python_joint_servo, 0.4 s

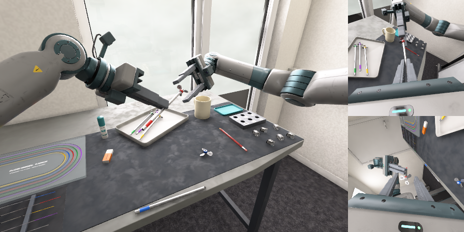R joints 61 35 -46 64 -42 98 -145, 634 -166 220, -38 91 -18, -33 -31 -89, 58. L joints 69 30 -62 104 -83 60 4, 596 -65 211, 0 -81 -58, -87 -29 40, 7. Torso joints 689. Camera 197 164 409, 74 -49 -46, -57 -82 -3
right.servo_j([1.061, 0.614, -0.806, 1.116, -0.734, 1.711, -2.536])
right.gripper.move(0.058)
left.servo_j([1.203, 0.517, -1.089, 1.808, -1.454, 1.042, 0.071])
left.gripper.move(0.007)
torso.move(0.689)

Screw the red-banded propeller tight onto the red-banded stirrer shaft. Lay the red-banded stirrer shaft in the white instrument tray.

right.servo_j([1.040, 0.595, -0.744, 1.117, -0.776, 1.734, -2.962])
left.servo_j([1.204, 0.517, -1.088, 1.809, -1.453, 1.042, 0.072])
left.gripper.move(0.000)
